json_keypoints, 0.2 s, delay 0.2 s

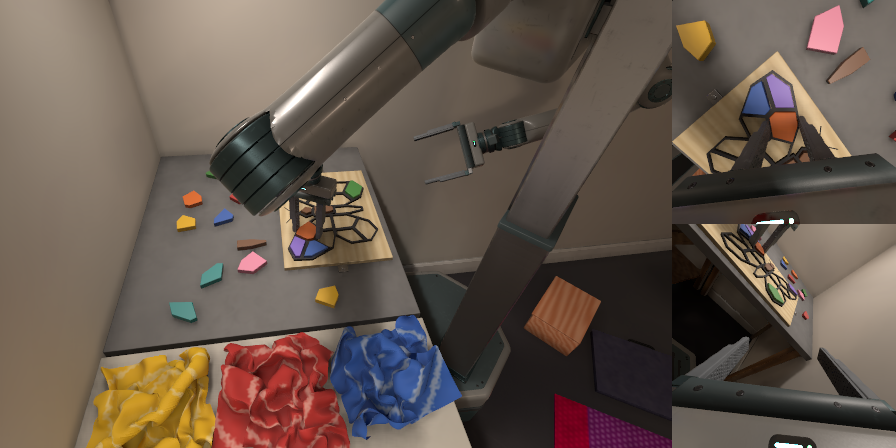R 232 -85 57, 74 54 -40, 65 -39 66, 128. L 325 348 18, 0 0 -100, 95 32 0, 53. Base. Camera -126 853 691, 42 -59 -69, -78 -62 5
{"right": {"points": [143.9, -150.3, 105.2, 184.6, -56.6, 8.0, 280.2, -114.4, 105.1]}, "left": {"points": [324.6, 347.5, 138.0, 359.1, 359.3, 18.0, 290.1, 335.8, 18.0]}, "base": [0.0, 0.0, 0.000]}

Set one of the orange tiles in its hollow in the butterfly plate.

{"right": {"points": [144.3, -150.0, 105.3, 185.0, -56.3, 8.1, 280.7, -114.0, 105.2]}, "left": {"points": [330.4, 343.3, 157.3, 364.6, 355.2, 37.3, 295.9, 331.2, 37.3]}, "base": [-0.1, -0.1, 0.000]}
